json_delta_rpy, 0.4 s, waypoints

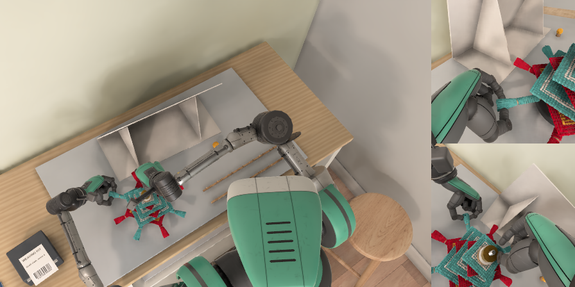R 453 162 984, 0 -1 -100, 100 1 0, 3, tips 11 35 123, 16 62 125, 6 44 72, -10 41 63, -21 39 57. L 541 246 842, -37 -43 -82, -77 64 1, 5, tips 15 -31 107, 19 -57 109, 6 -45 63, -10 -43 55, -22 -42 51. Base. Camera -45 374 2261, 35 -33 -88, -57 -82 8

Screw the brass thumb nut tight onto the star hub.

{"right": {"position": {"x": -2.1, "y": 3.1, "z": -1.8}, "rotation": {"roll": -0.2, "pitch": 0.1, "yaw": 14.8}, "grip": 0.31, "thumb": {"thumb_x": 5.8, "thumb_y": -20.6, "thumb_z": 0.6}, "index": {"index_x": -0.2, "index_y": 9.2, "index_z": 0.3}, "middle": {"middle_x": 0.0, "middle_y": -0.1, "middle_z": 2.2}, "ring": {"ring_x": -0.1, "ring_y": -0.2, "ring_z": 2.3}, "little": {"little_x": 0.0, "little_y": 0.1, "little_z": 2.2}}, "left": {"position": {"x": 0.5, "y": -0.1, "z": 0.4}, "rotation": {"roll": 0.0, "pitch": -0.3, "yaw": -0.4}, "grip": 0.00, "thumb": {"thumb_x": 1.1, "thumb_y": -5.9, "thumb_z": -5.3}, "index": {"index_x": 1.9, "index_y": 16.1, "index_z": -9.4}, "middle": {"middle_x": 0.0, "middle_y": -0.1, "middle_z": 0.0}, "ring": {"ring_x": -0.1, "ring_y": -0.3, "ring_z": -0.2}, "little": {"little_x": 0.9, "little_y": 1.3, "little_z": 1.3}}, "base": {"forward": -0.3, "left": 0.3, "turn_left": 0.0}}
